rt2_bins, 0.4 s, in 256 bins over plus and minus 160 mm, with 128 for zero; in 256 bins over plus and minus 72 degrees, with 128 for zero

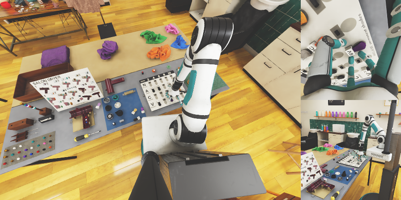R 418 -60 835, -2 3 -100, -36 93 4, 44, tips 0 -32 147, 112 -37 129, 17 25 146, -16 24 147, -112 -37 129. Base. Camera 3 180 1688, 42 -4 -90, -10 -100 0

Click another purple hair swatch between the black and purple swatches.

0 128 127 135 128 128 128 186 128 129 128 128 128 128 128 128 128 127 128 128 128 128 128 128 128 128
